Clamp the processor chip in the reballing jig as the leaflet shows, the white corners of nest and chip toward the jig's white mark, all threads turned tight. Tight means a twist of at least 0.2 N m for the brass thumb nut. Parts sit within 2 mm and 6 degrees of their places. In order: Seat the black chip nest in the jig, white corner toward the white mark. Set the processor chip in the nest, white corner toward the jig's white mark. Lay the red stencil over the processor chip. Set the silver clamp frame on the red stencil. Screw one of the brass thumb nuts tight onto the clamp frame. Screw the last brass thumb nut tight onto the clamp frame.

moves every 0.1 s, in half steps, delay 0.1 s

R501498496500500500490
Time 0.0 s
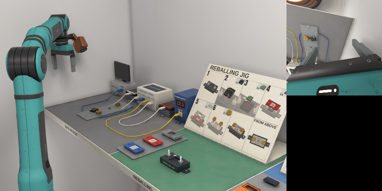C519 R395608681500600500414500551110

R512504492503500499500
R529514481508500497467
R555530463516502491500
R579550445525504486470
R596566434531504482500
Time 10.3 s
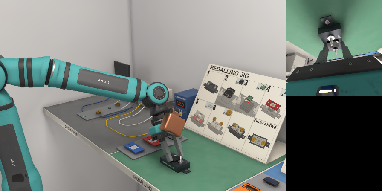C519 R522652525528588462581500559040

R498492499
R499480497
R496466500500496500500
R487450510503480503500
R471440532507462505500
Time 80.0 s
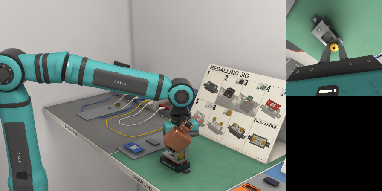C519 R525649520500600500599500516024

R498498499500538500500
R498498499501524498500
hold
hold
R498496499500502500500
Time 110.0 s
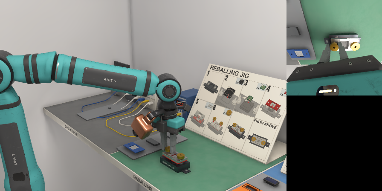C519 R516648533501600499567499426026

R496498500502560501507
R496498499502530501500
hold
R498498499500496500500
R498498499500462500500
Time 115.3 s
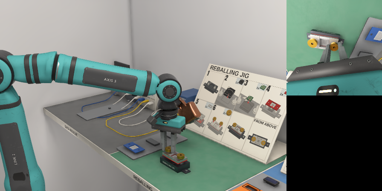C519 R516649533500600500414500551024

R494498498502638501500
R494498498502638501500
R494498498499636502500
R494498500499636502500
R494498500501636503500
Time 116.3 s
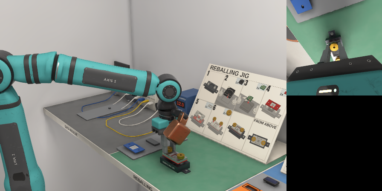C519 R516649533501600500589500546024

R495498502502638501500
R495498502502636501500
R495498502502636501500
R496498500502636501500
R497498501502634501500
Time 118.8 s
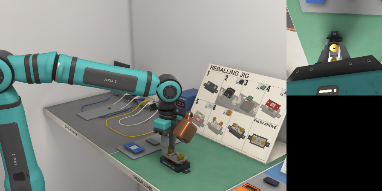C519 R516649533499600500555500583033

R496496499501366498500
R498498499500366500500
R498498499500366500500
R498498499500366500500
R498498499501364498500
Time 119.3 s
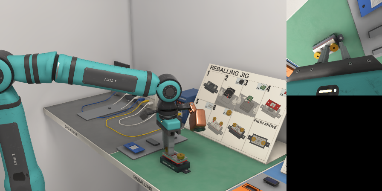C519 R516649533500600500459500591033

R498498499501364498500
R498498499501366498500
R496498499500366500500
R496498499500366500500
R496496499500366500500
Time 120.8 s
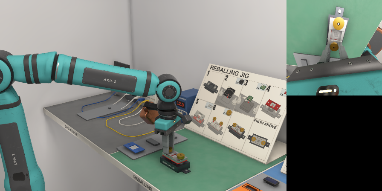C519 R516649533500600501447501415026

hold
hold
R496498499498500499490
hold
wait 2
R496498499500536500500
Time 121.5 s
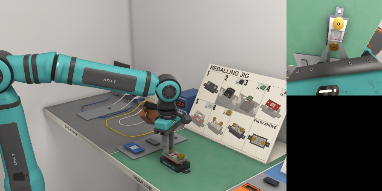C519 R516649533501600500447500415025

R496498499499574502500
R496498499501608503500
R496498499502620501500
R496498499500626500500
R496498499500628500500
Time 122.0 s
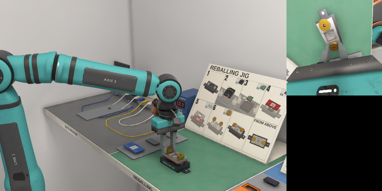C519 R516649533500600500408500461025

R496498499500628500500
R496498499500628500500
R496498499500628500500
R494498498500628500500
R494498498500628500500
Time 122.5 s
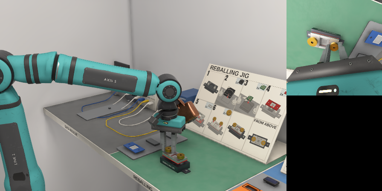C519 R516649533500600500410500544025

R494498498502628501500
R494498498502628501500
R494498498502628501500
R494498498499628502500
R494498500499628502500
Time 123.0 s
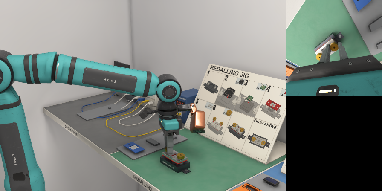C519 R516649533501600500493500600025

R494498500501628503500
R494498500501626503500
R494498500501618503500
R494498500500608500500
R496498500500596500500
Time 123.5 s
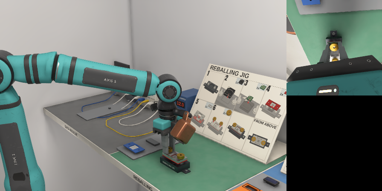C519 R516649533500600500575499566025

R496498500500584500500
R496498500502570501500
R496498500502558501500
R496498500502548501500
R496498500502540501500
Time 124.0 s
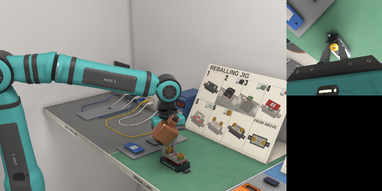C519 R516649533501600500599499516025

R496498500502528501500
hold
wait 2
R498498499500500500500
hold
hold
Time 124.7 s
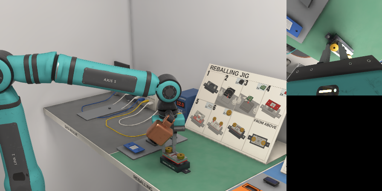C519 R516649533500600501600500502026

hold
R498498499500500500510
R498498499500500500508
R498496499
R496484499500502500500
R494468498
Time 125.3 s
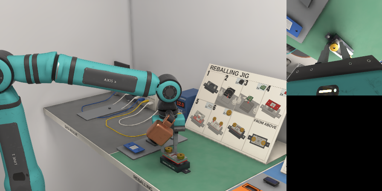C519 R516649533500600501600500502034

R494462498496492500500
R495466496490478498500
R497470492482458497500
R495464485478444496504
R494458483475434492500
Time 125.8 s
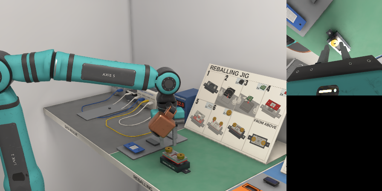C519 R516642532501600494599500517034

R491456479474432490508
R492456477473432485500
R490454477476432484508
R492454477477432481500
R489456479480432479507
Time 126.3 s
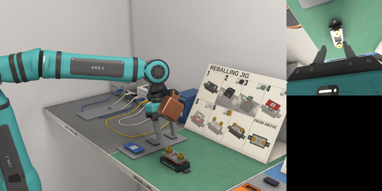C519 R514633528517596480577500563053

R489460483483436478500
R488464487486442480500
R490472492491456484500
R493482495494468487500
R497490497497482492500
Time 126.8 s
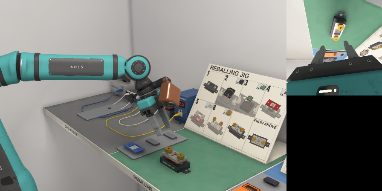C519 R512626525539590481544500590060

hold
hold
hold
hold
hold
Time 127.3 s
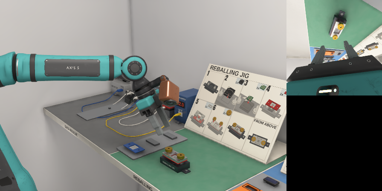C519 R512625525542589482538500592060

hold
hold
hold
hold
hold
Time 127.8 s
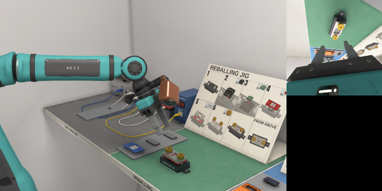C519 R512625525542589482538500592060

done
